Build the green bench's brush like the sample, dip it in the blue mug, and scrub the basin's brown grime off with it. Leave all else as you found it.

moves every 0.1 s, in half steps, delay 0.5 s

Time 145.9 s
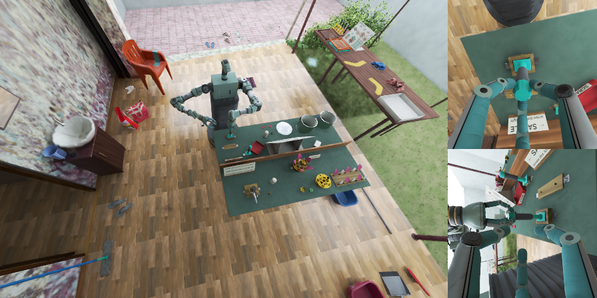C564 R480836490588542476471585543048t500468646i528516646m473516646e372812546 L527845485500600500585500552028t500521647i519489647m479488647e590787517

L503496502500562500500
L503496502498594499500
L502496501500616500500
L502496501500626500500
L502496501500630500500
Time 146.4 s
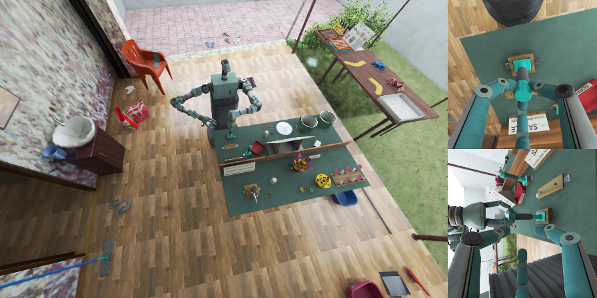C564 R480836490588542476471585543048t500468646i528516646m473516646e372812546 L527846485500600500588500547024t500520645i517490646m481490646e590787517

L502496501500632500500
L502498504500632500500
L502496501500630500500
L502498504500630500500
L502496501500632500500
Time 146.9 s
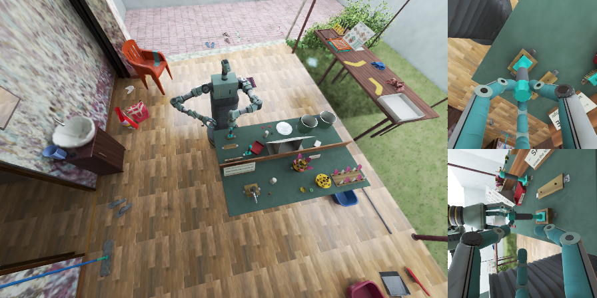C564 R480836490588542476471585543048t500468646i528516646m473516646e372812546 L527846484500600500597500475024t500519645i517490646m481489646e590783517

L500496503500632500500
L500496503500632500500
L500496503500630500500
L500498503500630500500
L500498503502614501500
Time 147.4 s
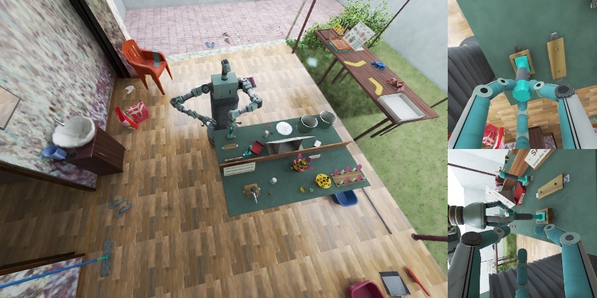C564 R480837490588542476471585543048t500468646i528516646m473516646e372812546 L527846484501600500531500405024t500519645i517490646m481489646e589778518

L500498503500574500500i465524468m540519468
L500496503500534500500
Lt500470481i470528470m545514467
hold
hold
